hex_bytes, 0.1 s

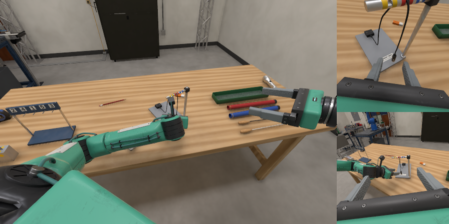R 261 261 337, -74 26 62, 64 0 76, 110. L 33 508 522, 8 56 82, 99 1 -10, 46. Camera 619, 0 67 74, 100 0 0

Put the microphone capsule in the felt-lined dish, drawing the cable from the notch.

80080080080080080000080680784280080080094D
